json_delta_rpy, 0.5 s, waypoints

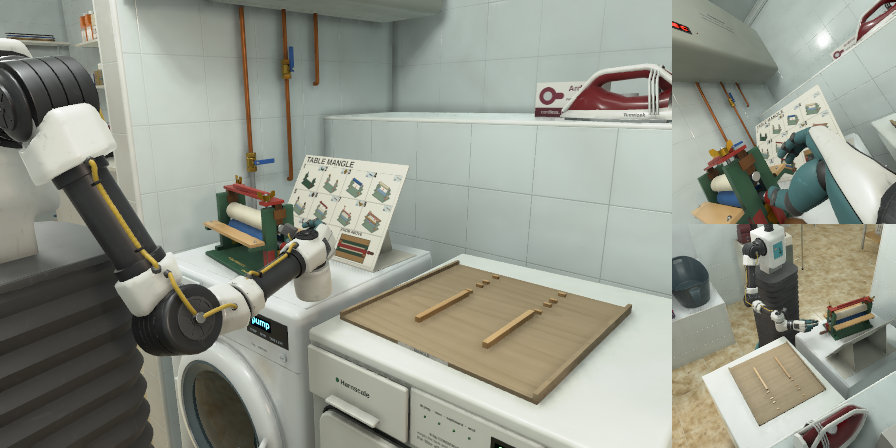R 559 -154 987, 38 91 -14, 86 -30 41, 40, tips 15 19 124, 24 74 125, 6 74 125, -10 40 66, -22 39 59. Base. Camera -321 -832 1306, 81 53 -26, 54 -84 -2

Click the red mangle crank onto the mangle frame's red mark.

{"arm": {"position": {"x": -41.1, "y": 2.1, "z": 78.1}, "rotation": {"roll": 0.3, "pitch": -0.3, "yaw": 0.5}, "thumb": {"thumb_x": 0.0, "thumb_y": -0.3, "thumb_z": 0.0}, "index": {"index_x": 0.0, "index_y": -0.1, "index_z": 0.0}, "middle": {"middle_x": -0.5, "middle_y": 0.9, "middle_z": 0.0}, "ring": {"ring_x": 0.0, "ring_y": 0.0, "ring_z": 0.4}, "little": {"little_x": 0.2, "little_y": -0.2, "little_z": 0.0}}, "base": {"forward": 0.0, "left": 0.1, "turn_left": 0.0}}
